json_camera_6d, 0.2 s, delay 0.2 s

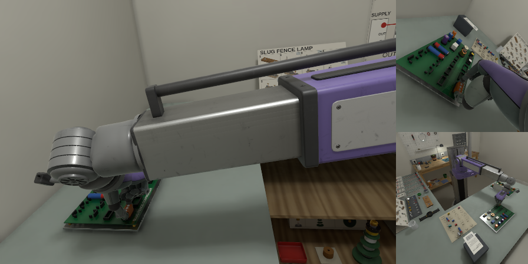R -154 168 528, 8 91 42, 14 -42 89, 3, tips 16 31 120, 20 65 123, 7 33 70, -8 29 64, -17 31 57. Base. Camera 376, -10 -92 -38
{"arm": {"position": [-0.154, 0.168, 0.528], "rotation": [-0.987, 0.016, 0.159, 0.137, -0.425, 0.895], "gripper": 0.003, "thumb": [0.016, 0.031, 0.120], "index": [0.020, 0.065, 0.123], "middle": [0.007, 0.033, 0.070], "ring": [-0.008, 0.029, 0.064], "little": [-0.017, 0.031, 0.057]}, "base": [0.000, 0.000, 0.000]}

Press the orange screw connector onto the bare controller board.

{"arm": {"position": [-0.155, 0.166, 0.528], "rotation": [-0.988, 0.022, 0.156, 0.132, -0.422, 0.897], "gripper": 0.004, "thumb": [0.015, 0.030, 0.121], "index": [0.019, 0.067, 0.123], "middle": [0.007, 0.033, 0.069], "ring": [-0.008, 0.029, 0.065], "little": [-0.017, 0.031, 0.057]}, "base": [0.000, 0.000, 0.000]}
